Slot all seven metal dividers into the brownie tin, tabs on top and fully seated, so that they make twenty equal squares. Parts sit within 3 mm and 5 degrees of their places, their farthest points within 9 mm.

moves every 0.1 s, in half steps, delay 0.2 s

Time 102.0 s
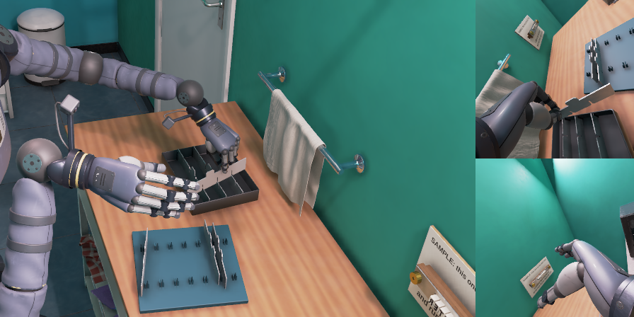C536 R489672464585533541551471419096t515488623i521606624m504606625r487607622l472604602e423735429 L516772605520598504432511572000t515460624i517448626m507455562r490457556l478458551e418729652

L508526531500520500500
L505524513
L501516502
L497510499
hold
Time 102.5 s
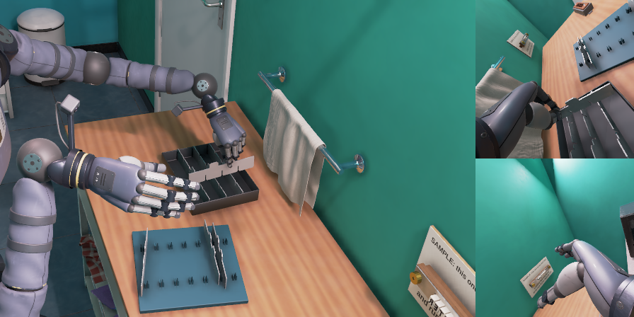C536 R490673465585534541551471419096t515488623i521606624m504606625r487607622l472604602e423735429 L519777615521598499448512585000t515460624i517448626m507455562r490457556l478458551e422729649

hold
hold
L498510501498500501500
L496520501496502501500
L496526501496502501500
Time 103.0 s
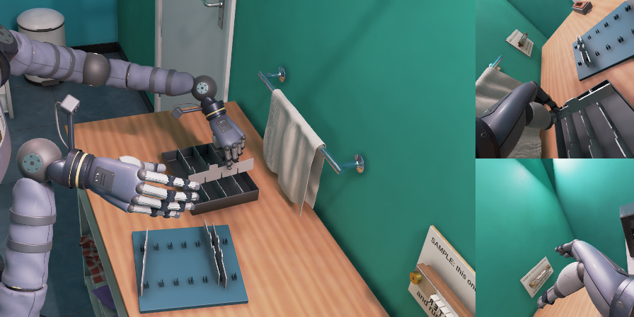C536 R489672464585534541551471419096t515488623i521606624m504606625r487607622l472604602e423735429 L519778615520598499448512585000t515460624i517448626m507455562r490457556l478458551e421729649

L498526501
L498522501
L499516498
L499510498
L497508499
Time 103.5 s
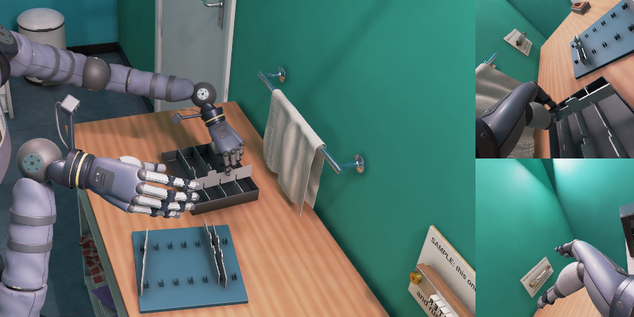C536 R490672464585534541551471419096t515488623i521606624m504606625r487607622l472604602e423735429 L518784616520598496449513585000t515460624i517448626m507455562r490457556l478458551e421732647

L498506501
L498504501
hold
hold
hold
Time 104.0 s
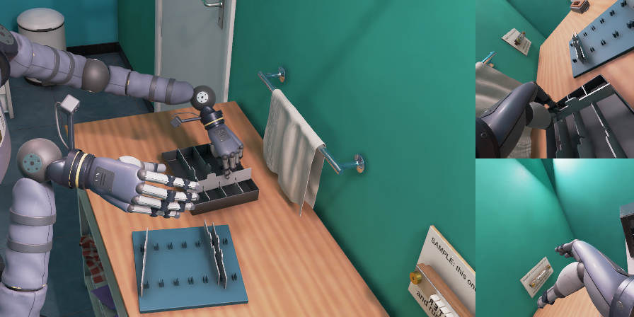C536 R489672464585534541551471419096t515488623i521606624m504606625r487607622l472604602e423735429 L518787615520598497449513585000t515460624i517448626m507455562r490457556l478458551e421733646

L500504500
L502512499499500503500
L504520501498500505500
L504522501496500508500
L503524501
L501522502499500503500
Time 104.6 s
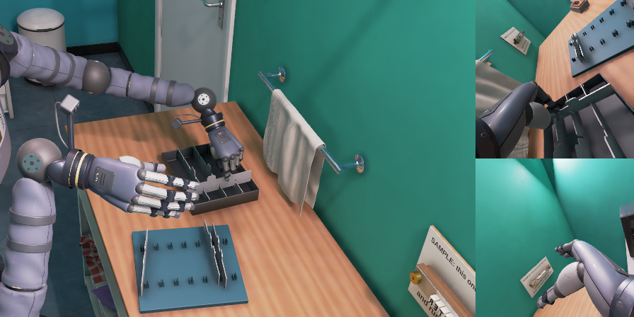C536 R489672464585534541551471419096t515488623i521606624m504606625r487607622l472604602e423735429 L518789615518598496449513585000t515460624i517448626m507455562r490457556l478458551e422733645

L500520500
L500516500
L500510500
L500504500
hold
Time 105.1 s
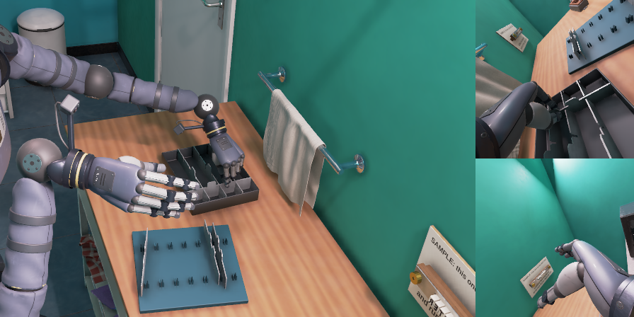C536 R489672464585534541551471419096t515488623i521606624m504606625r487607622l472604602e423735429 L519795615515599494448513585000t515460624i517448626m507455562r490457556l478458551e425735641

hold
Lt501493498i501508497
Lt500498499i500503499
Lt500501500i500499500
Lt500502500i500498500
Lt500503500i500497500
L500502500t501504500i500496500
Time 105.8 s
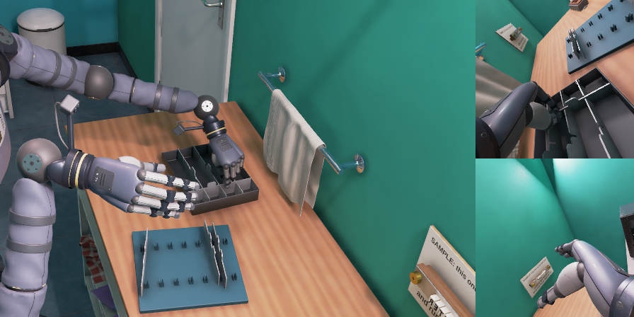C536 R489672464585533541551471419096t515488623i521606624m504606625r487607622l472604602e423735429 L519795615515599494448513585000t515462624i516447626m507455562r490457556l478458551e425735641

Lt500505500i499493500m500501505r500502503l500501504
Lt500503500m500501504r500502506l500501503
Lm500501507r500502506l501502506
Lm500500504r500500502l500500503
L500496500r500500502l500500503
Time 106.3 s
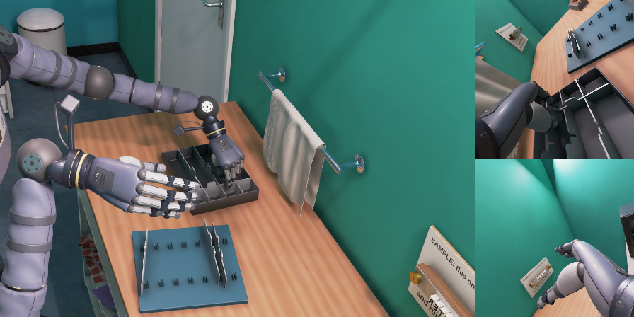C536 R489672464585534541551471419096t515488623i521606624m504606625r487607622l472604602e423735429 L519795615515599494448513585004t515467624i516440626m507456566r490459560l478460554e425735641

L500478500m499500502r500500502l500500502
L500456500m499500502
L497438497500498500500m500500502r500500502e493476530
L492434490500494500500m500500502r500500502l501500501e487474536
L476448468501484502500m500500502e469486540
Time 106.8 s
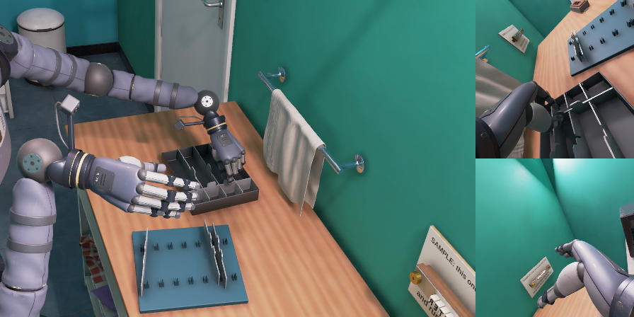C536 R490672464585534541551471419096t515488623i521606624m504606625r487607622l472604602e423735429 L519789615515599495448513585004t515467624i516439626m506456571r490459564l478460558e424734643

L460468444501474502500m500500502l501501501
L450486426502468499500
L448494421502464499500
L444498417500464500500
L444500417500462500500
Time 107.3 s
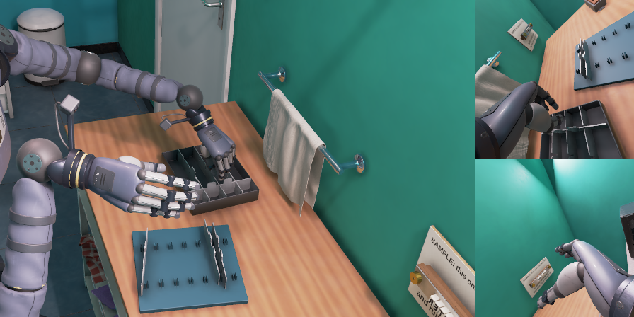C536 R489672465585533541551471419096t515488623i521606624m504606625r487607622l472604602e423735429 L510780603516599500432511573004t515467624i516439626m506456574r490460566l479461560e416730652

L447500419500462500500
L448500421500462500500
L448498421502462499500
L448498421502462499500
L450500420502462499500
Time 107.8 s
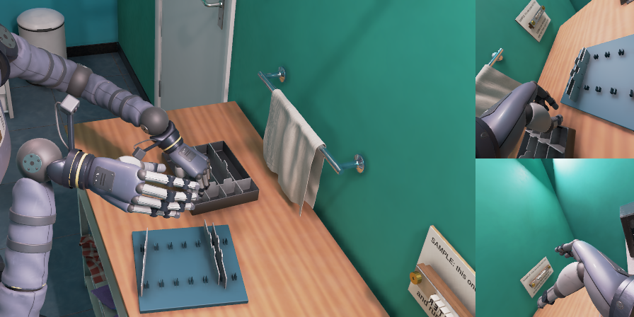C536 R489672464585534541551471419096t515488623i521606624m504606625r487607622l472604602e423735429 L495780582515599505412511546004t515467624i516439626m506456574r490460566l479461560e411739649

L450500422502462499500
L448498421504464499500
L448500421504464499500
L448502421502464499500
L449502424502464499500
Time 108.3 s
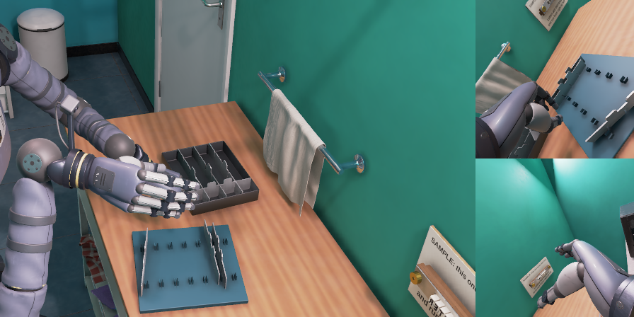C536 R489672464585534541551471419096t515488623i521606624m504606625r487607622l472604602e423735429 L481779561513598512402512514004t515467624i516439626m506456574r490460566l479461560e412754629

L454508433503468501500
L465514446503474501500
L478516467502486499500
L489516487502494499500
L497512499
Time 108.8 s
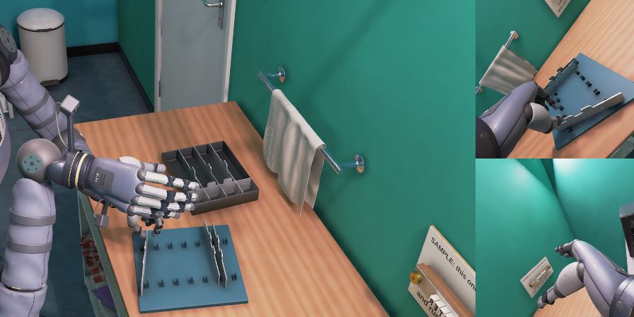C536 R489672464585533541551471419096t515488623i521606624m504606625r487607622l472604602e423735429 L470781544509598516402512486004t515467624i516439626m506456574r490460566l479461560e411762605

L500506500
hold
hold
hold
hold
L501512502
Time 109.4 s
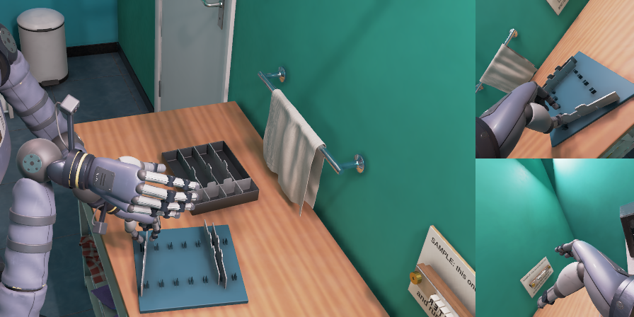C536 R489672464585533541551471419096t515488623i521606624m504606625r487607622l472604602e423735429 L469783543509598517402512485004t515467624i516439626m506456574r490460566l479461560e410763602

L501526502
L498532501
L498530501
L501530502498500501500e496502508
L501528502
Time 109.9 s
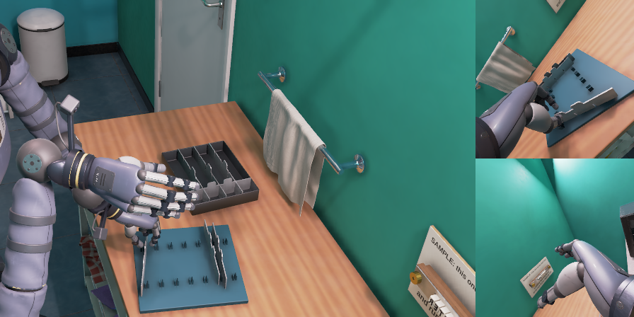C536 R489673464585534541551471419096t515488623i521606624m504606625r487607622l472604602e423735429 L469788543509598517402512485004t515467624i516439626m506456574r490460566l479461560e409763603

L500516500
hold
hold
hold
Lt500496500i501506500
hold
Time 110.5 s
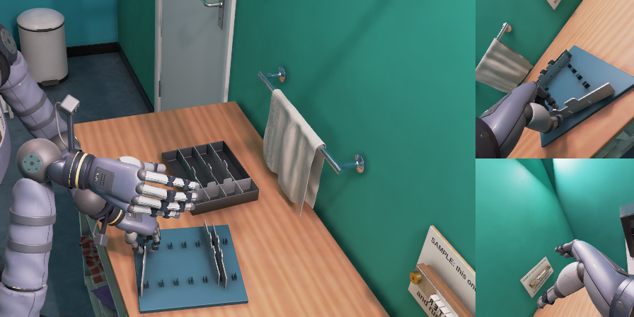C536 R489672464585533541551471419096t515488623i521606624m504606625r487607622l472604602e423735429 L469793543509598516402512485004t515467624i516439626m506456574r490460566l479461560e407764604

Lt500496500i501506500
Lt500496500i500506499
Lt500496500
Lt500496500
Lt500497499i500503499
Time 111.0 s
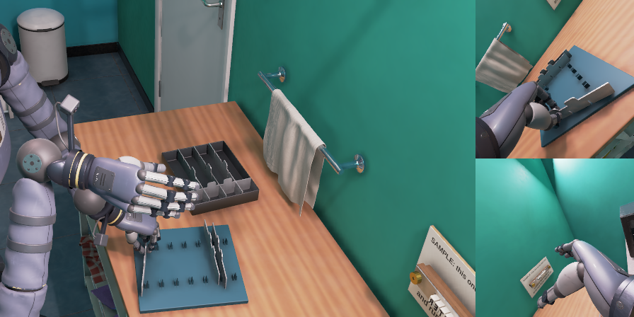C536 R489672464585533541551471419096t515488623i521606624m504606625r487607622l472604602e423735429 L469793543509598516402512485000t515462624i516447626m506456574r490460566l479461560e407764604

Lt500494497i501508497m500500498r500500498l500499498
Lt501491496i502510496m500500497r500500497l500500497
Lm500500497r500500497l501500497
Lm500500497r500500497l501500497
L500492500m500500497r500500497
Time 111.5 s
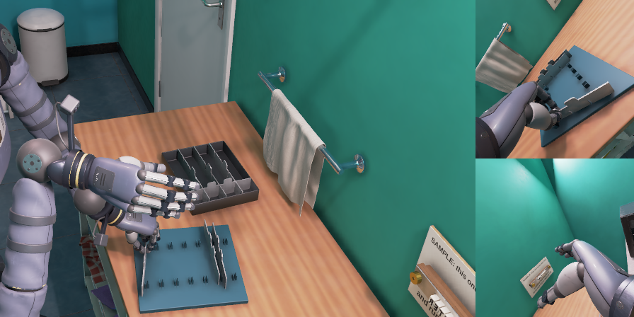C536 R489672464585534541551471419096t515488623i521606624m504606625r487607622l472604602e423735429 L469793543509598516402512485000t515461624i517448625m506456572r490460563l479461557e407764604

L500480500m500500497r500500497l500500498
L500464500m500500497r500500497l500500498
L500446500
L501430504m500500497r500499497l500499498
L503416509500502500500e533482497
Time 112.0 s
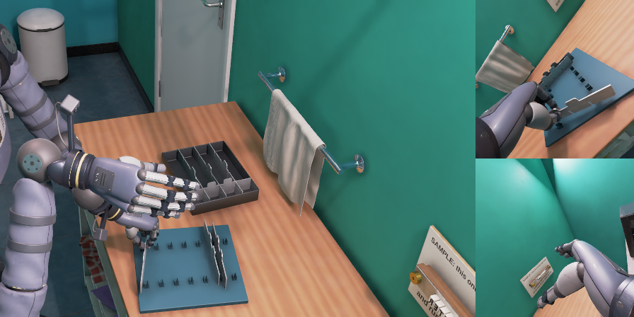C536 R489672464585533541551471419096t515488623i521606624m504606625r487607622l472604602e423735429 L469788543509598516402512485000t515460624i517448625m506456567r490460559l479461554e408764603

L514426529500512500500m500500497
L533452561502524499500m500499498r499499499l500499499
L544480584500532500500
L546494592500536500500
L546500592500538500500r500498499l500499499
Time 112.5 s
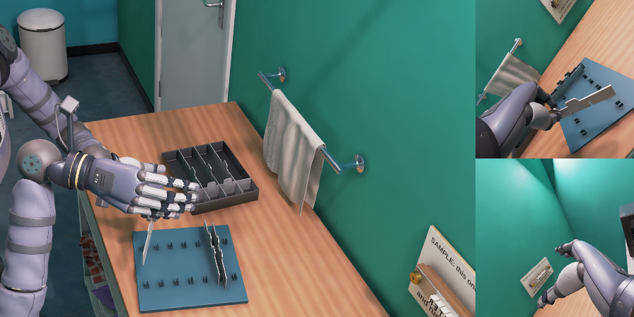C536 R489673464585533541551471419096t515488623i521606624m504606625r487607622l472604602e423735429 L474771551511598516401512497000t515460624i517448625m506456563r490459557l478459552e415759609

L548502591500538500500
L548502591500538500500e479448606
L548502591500536500500e478442598
L549502593498536501500
L548502591498538501500
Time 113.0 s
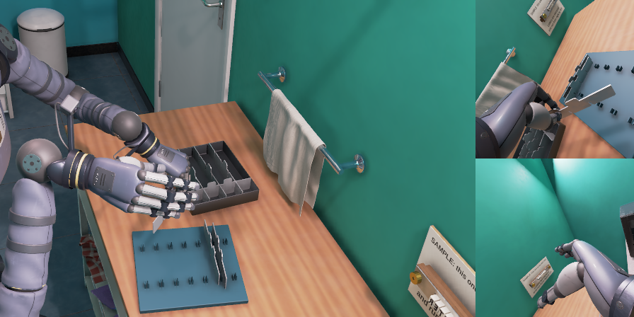C536 R489673464585533541551471419096t515488623i521606624m504606625r487607622l472604602e423735429 L487771576516598512406511531000t515460624i517448625m506455563r490457556l478458551e410750638

L546502592498538501500
L548502591500536500500
L548502591500536500500
L548502591498538501500
L548502591497538499500
